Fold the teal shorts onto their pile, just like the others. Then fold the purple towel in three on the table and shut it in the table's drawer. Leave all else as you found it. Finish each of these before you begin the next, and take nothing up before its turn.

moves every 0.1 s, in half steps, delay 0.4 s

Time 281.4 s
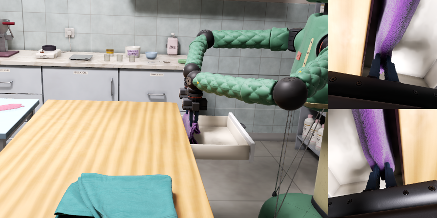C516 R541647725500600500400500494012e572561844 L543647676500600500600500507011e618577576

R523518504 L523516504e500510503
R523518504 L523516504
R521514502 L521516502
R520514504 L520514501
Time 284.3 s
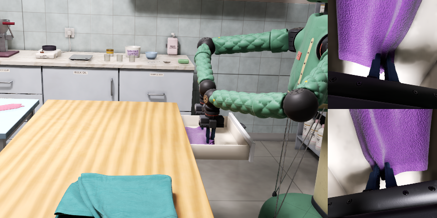C516 R562667726500600500400500494012e574573846 L564667678500600500600500507011e627587571

R503500503
L502500501
hold
hold
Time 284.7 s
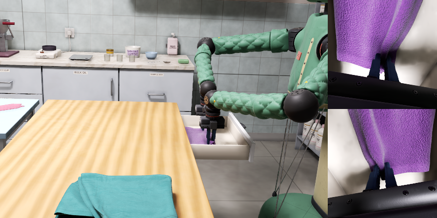C516 R563668726500600500400500494012e574573846 L564668678500600500600500507011e627587571

R502502501 L502502501
R502506501 L503504500
R503508503 L503506500
R503508503 L502508501
R500510503 L502510501
R500512503 L503510500e491502508
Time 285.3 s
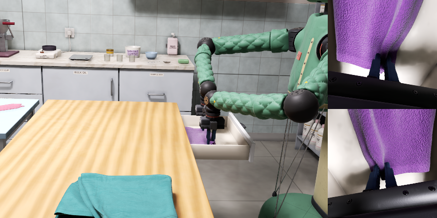C516 R563668726500600500400500494012e574573845 L564669678500600500600500507011e627587572

hold
hold
R505508504500500500510 L504508501498500499510
R507508504500500500512 L509508502498500499513
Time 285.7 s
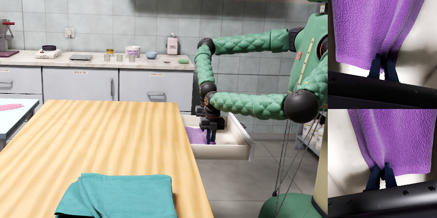C516 R563670726500600500400500493012e574574845 L564670678500600500600500507011e627588572

R510510503 L510508501
R512508505501500498512 L510506501500500500507
R510506503 L513506500
R510506503501500498507 L512506502500500497507
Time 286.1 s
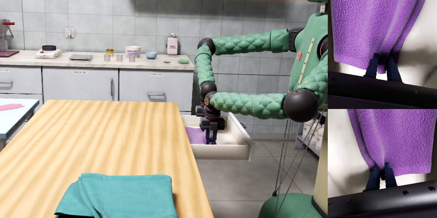C516 R563670726499600500400499494012e574574845 L565670678500600500600500507023e627587572

R512504505 L512506502
R510506503498500499506 L510506501498500499506
R513506503 L513506500
R510504503501500498506 L512506502500500497506
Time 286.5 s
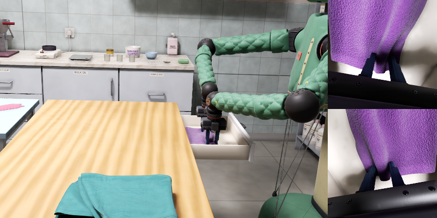C516 R565670726500600500400500493037e574574845 L566670678499600500600501507038e627587571

R512506502 L512506502
R510506503501500498507 L510506501500500497506
R512504505 L513506500
R510506503500500497506 L512506502500500497507
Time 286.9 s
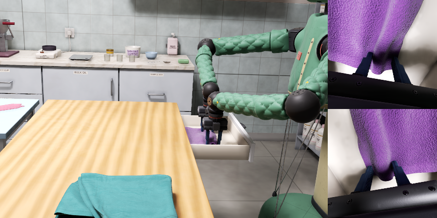C516 R567670727499600500400499493050e574575846 L568670678499600500600501507051e628587571

R512506502 L512504502
R512504502 L510504501
hold
hold
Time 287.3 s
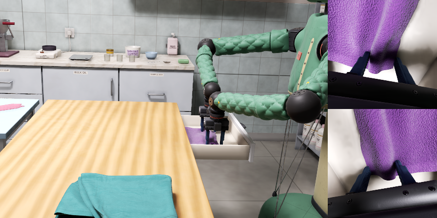C516 R568670727499600500400499493064e574575846 L569670678498600500600502507064e628588570

L506506502
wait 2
R506496502 L506494502
R506484502 L506484502
R505474504e497484500 L504474501
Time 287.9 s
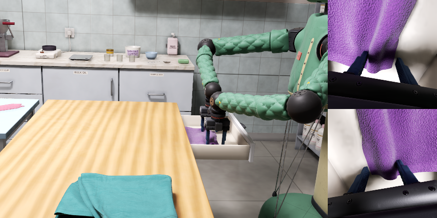C516 R569670727499600500400499493064e575575846 L570670678498600500600502507065e629588570

R503466503 L502466501
R502460501 L502460501
R503458500 L503458503
R503458500 L503458503
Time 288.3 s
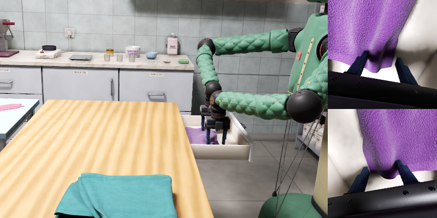C516 R569668727500600500400500493064e575574846 L571668678499600500600501507064e629587570

R502458501 L502458501
R500462503 L502460501
R500464503 L502464501e493482499
R503468503 L502468501
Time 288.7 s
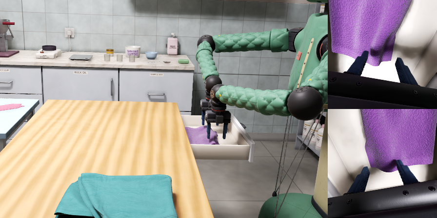C516 R569660727500600500400500493064e574569847 L571660678500600500600500507064e629584569

R503474503 L502474501
R502484501 L502484501
hold
hold
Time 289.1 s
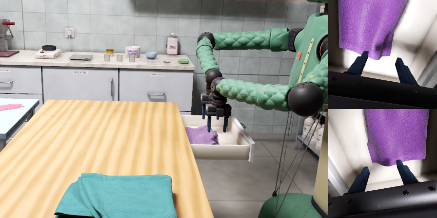C516 R569652727500600500400500493064e574565848 L571652678500600500600500507064e629580568

hold
hold
R501492508 L500506503500500500496
R500486516 L496516502500500500492
R499482520 L494522500
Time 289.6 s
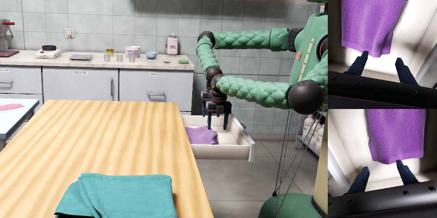C516 R569650727500600500400500493064e574564849 L571650678500600500600500507064e629579568

R499482520e506488518 L494524500500500503497
R498480521 L492528501
R498478524 L492530501499500502496
R497476529 L490532499499500502500
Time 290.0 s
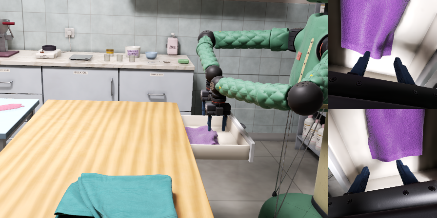C516 R569648729500600500400500493064e575563851 L570652678500600500600500507056e628579568

R496474530 L490532502500500503496
R497474529 L493528502
R497472529 L492526501499500502497
R497472529 L493522499
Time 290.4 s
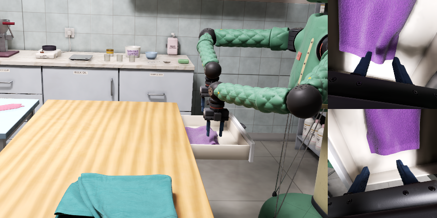C516 R568644734500600500400500493064e577560855 L568659678499600500600501507049e628582569

R497474531 L496518502
R498474530 L499512502
R496474530e512484520 L500508500
R498476527 L502506501502500501500
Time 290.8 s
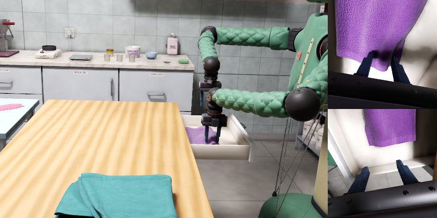C516 R567638740500600500400500493064e580557861 L565666678498600500600502507042e628586570

R497476526 L502508501
R498478524 L502510501
R498480521 L502510501
R499484520
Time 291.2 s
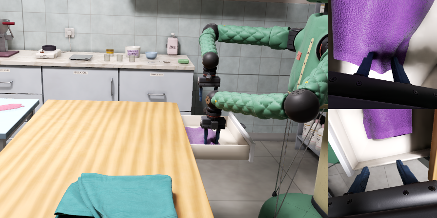C516 R566633746500600500400500493064e583553867 L565669678498600500600502507042e627587571

R499486517 L503506500498500499504
R499490510 L504506501
L506508502500500500507
L507506501
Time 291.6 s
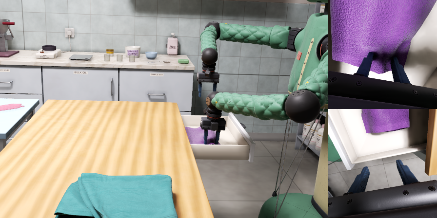C516 R565629751500600500400500493064e586550872 L565670678497600500600503507042e628588571

L507506501500500497504
L507506501500500497500
L507506501500500497503
L510506501
